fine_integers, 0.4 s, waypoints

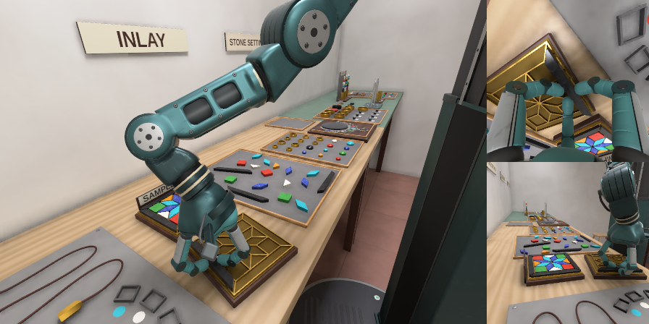R 375 258 19, 1 -3 -100, 100 -6 2, 18, tips 0 -15 136, 18 10 137, -14 8 136. Base. Camera 225 534 352, 27 -87 -41, -96 -27 -5
37486,25826,1906,22611,21359,-166,1791,0,-1543,13599,1795,1036,13654,-1352,780,13623,0,0,0

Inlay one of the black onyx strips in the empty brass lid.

37492,25821,1920,22613,21358,-163,3229,0,-2422,13591,2334,1359,13640,-2105,1240,13617,-25,0,-2
